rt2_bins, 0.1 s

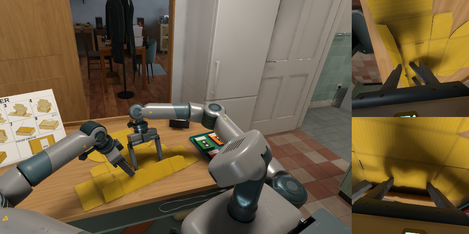R 555 17 918, -40 -3 -92, 7 -100 0, 115. L 537 125 966, 10 -46 -88, 99 8 7, 61. Base. Camera -177 358 1631, 73 -47 -49, -52 -85 5

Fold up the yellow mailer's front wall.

0 128 128 128 128 128 128 24 118 128 138 131 129 128 135 128 128 128
